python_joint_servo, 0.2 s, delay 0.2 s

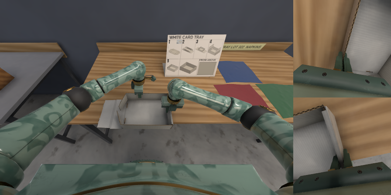R joints 56 33 -71 104 93 -112 103, 421 -135 36, 0 1 -100, -3 -100 -1, 10. L joints 67 7 -70 64 95 -112 -2, 525 45 50, -5 1 -100, -100 1 5, 2. Torso joints 344. Base. Head 0 54. Camera 137 0 571, 58 0 -81, 0 -100 0
right.servo_j([0.969, 0.574, -1.247, 1.818, 1.618, -1.954, 1.801])
right.gripper.move(0.010)
left.servo_j([1.164, 0.128, -1.228, 1.120, 1.663, -1.956, -0.038])
left.gripper.move(0.002)
torso.move(0.344)
base.move(0.000, 0.000, 0.000)
head.move(0.001, 0.948)

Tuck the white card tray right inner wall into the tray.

right.servo_j([0.968, 0.577, -1.246, 1.822, 1.619, -1.952, 1.803])
right.gripper.move(0.009)
left.servo_j([1.161, 0.132, -1.224, 1.126, 1.664, -1.952, -0.041])
left.gripper.move(0.016)
